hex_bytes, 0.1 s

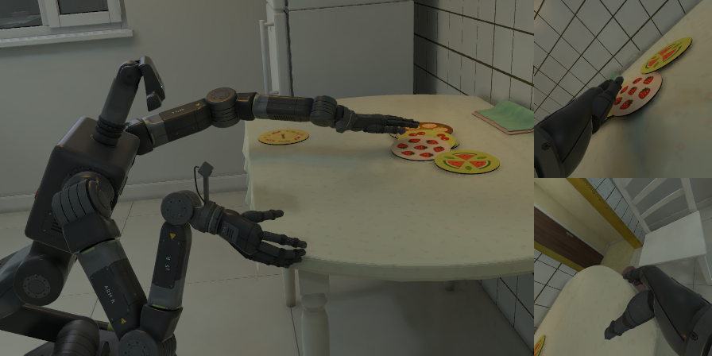R 3 533 1117, 89 24 38, 33 23 -92, 96, tips 15 -12 123, 21 106 124, 4 106 125, -13 107 122, -28 104 102. L 307 565 1684, 45 89 10, -89 46 -5, 29, tips 56 -104 74, 27 -144 97, 4 -153 103, -17 -144 99, -40 -123 85. Camera 1333, -3 35 94, 100 8 0

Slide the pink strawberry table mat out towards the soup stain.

8007FF80080080080000080080080080080080080080080080080080080080080074176281185D7F07A1B0C800800800800800800800800800800800800800800800
